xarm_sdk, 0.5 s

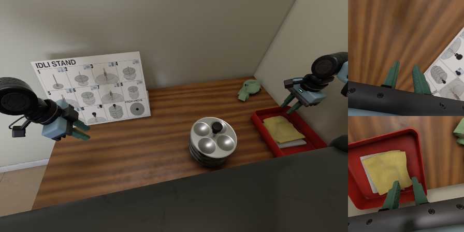R 431 -573 111, 0 0 -100, 100 0 0, 26. L 450 247 144, 5 -25 -97, 99 16 1, 29. Base. Camera 153 -14 566, 58 -12 -80, -20 -98 0
right.set_servo_cartesian([430.9, -573.3, 111.2, -180.0, 0.2, 90.0])
right.set_gripper_position(204)
left.set_servo_cartesian([450.2, 246.9, 144.2, 179.6, 14.8, 99.3])
left.set_gripper_position(223)
base.move(0.0, 0.0, 0.0)

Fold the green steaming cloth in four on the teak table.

right.set_servo_cartesian([442.9, -573.3, 139.2, -180.1, -0.3, 90.0])
right.set_gripper_position(227)
